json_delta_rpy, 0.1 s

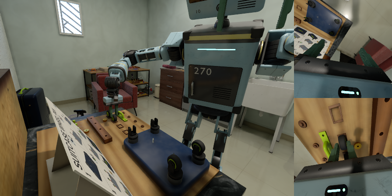R 377 -493 62, 0 0 -100, 95 -31 0, 24. L 485 117 513, 0 0 -100, 0 100 0, 110. Base. Camera 927 125 439, -79 -53 -31, -56 83 3

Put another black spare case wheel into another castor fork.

{"right": {"grip": 0.11}}
